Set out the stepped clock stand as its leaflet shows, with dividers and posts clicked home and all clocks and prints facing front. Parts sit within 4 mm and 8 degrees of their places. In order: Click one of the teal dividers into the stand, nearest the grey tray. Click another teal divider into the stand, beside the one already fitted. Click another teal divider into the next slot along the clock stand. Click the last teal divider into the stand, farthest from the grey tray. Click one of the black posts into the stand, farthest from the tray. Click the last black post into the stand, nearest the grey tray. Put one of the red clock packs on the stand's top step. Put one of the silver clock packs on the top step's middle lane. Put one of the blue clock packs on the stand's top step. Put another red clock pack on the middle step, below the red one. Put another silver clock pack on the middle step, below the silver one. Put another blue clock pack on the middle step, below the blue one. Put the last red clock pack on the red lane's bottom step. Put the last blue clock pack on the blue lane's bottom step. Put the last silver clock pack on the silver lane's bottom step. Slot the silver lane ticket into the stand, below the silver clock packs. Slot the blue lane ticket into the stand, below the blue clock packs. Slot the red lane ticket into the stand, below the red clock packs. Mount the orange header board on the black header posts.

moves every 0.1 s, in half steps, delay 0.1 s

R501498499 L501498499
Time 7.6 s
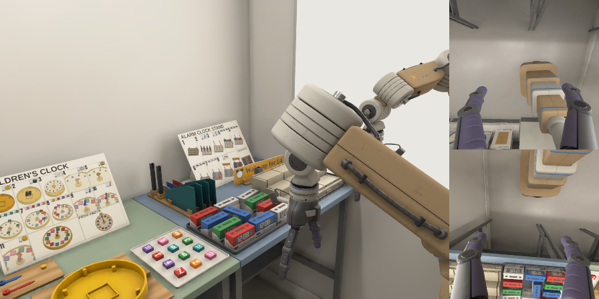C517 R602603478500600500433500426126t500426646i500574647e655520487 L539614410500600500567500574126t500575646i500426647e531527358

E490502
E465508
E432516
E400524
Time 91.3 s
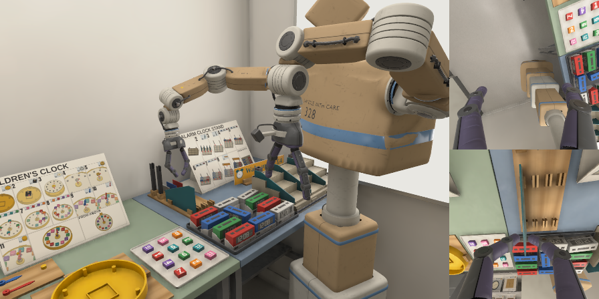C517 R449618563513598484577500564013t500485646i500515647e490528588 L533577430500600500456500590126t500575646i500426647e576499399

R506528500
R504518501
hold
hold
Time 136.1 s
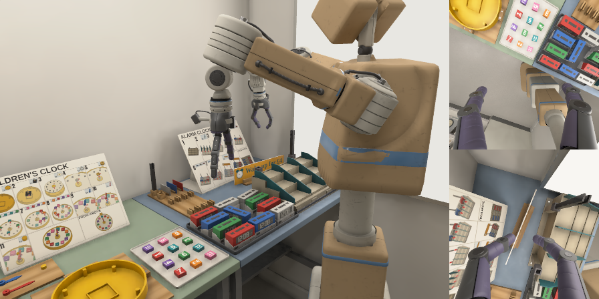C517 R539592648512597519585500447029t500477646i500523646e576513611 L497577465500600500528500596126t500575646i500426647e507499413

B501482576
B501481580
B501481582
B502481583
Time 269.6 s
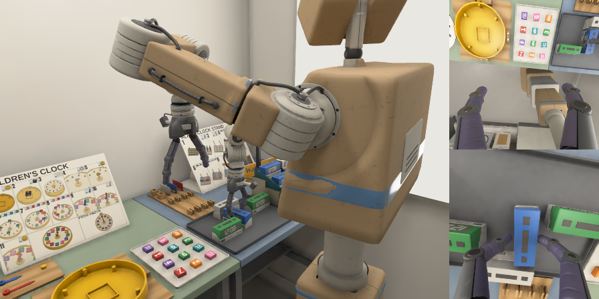C517 R506648534500600500436500423043t500470646i500530646e553550533 L472577455500600500561500579126t500575646i500426647e464500403

Rt500505500i500495500
hold
Rt500505500
Rt500505500i500501500
Rt500504499i500493499
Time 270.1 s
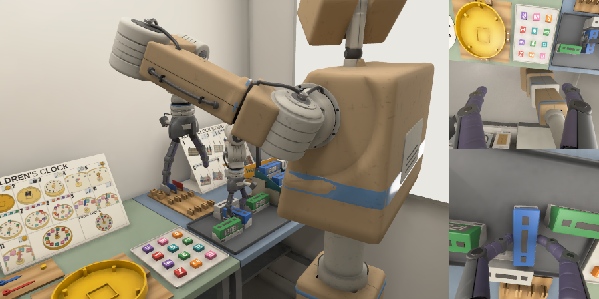C517 R506648534500600500436500423037t500475646i500528647e553550533 L472577455500600500561500579126t500575646i500426647e464500403

Rt500508497i500486496
Rt500511496i500479494
hold
Rt500512496
hold
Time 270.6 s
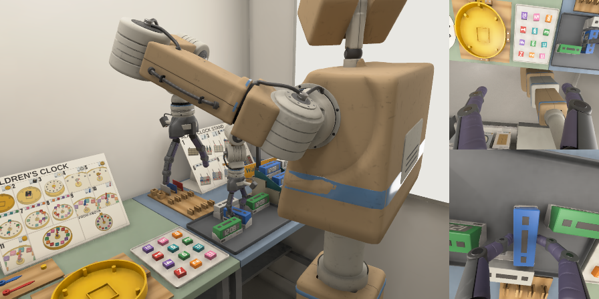C517 R506648534500600500436500423034t500476646i500526647e553550533 L472577455500600500561500579126t500575646i500426647e464500403

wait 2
R504482500
R504466500
R504450498
R508434497
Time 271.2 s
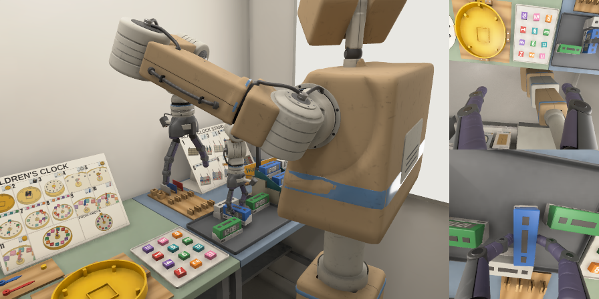C517 R506644534500600501436501423034t500476646i500526647e553548534 L472577455500600500561500579126t500575646i500426647e464500403

R529424493500494500500e521448541
R553424490500484500500e538438555
R582450485500474498500e552454556
R607478482500466496500e558476555
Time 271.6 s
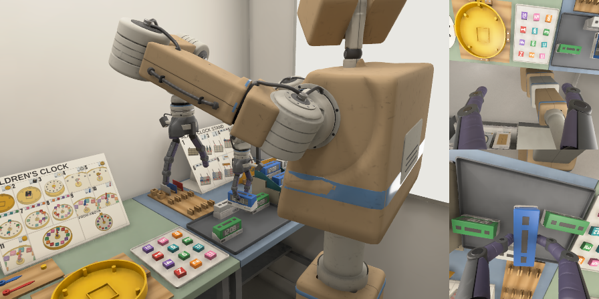C517 R516628532499600502445501416034t500476646i500526647e562535547 L472577455500600500561500579126t500575646i500426647e464500403

R612492485500462496500e557486549
R614494489502460496500
R611492501502456496500
R611494511502450496500
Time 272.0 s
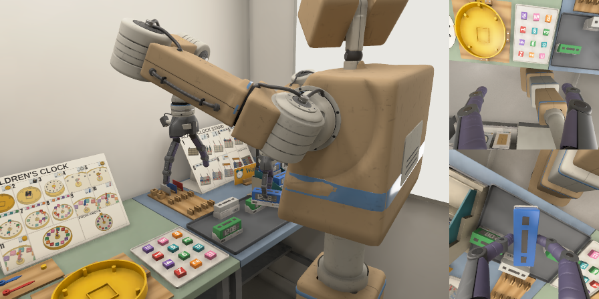C517 R540627531500600504473504404034t500476646i500526647e577533558 L472577455500600500561500579126t500575646i500426647e464500403

R606492526502446498500
R600492542504442498500
R592492557504438498500
R579490569504436498500e613486519
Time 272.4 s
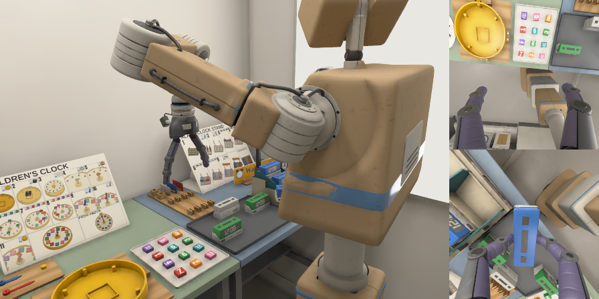C517 R562626540497600506517507402034t500476646i500526647e599531565 L473577455500600500561500579126t500575646i500426647e464500403

R557490583504438498500
R534490592506440501500
R518490591504448500500
R505490579504458500500
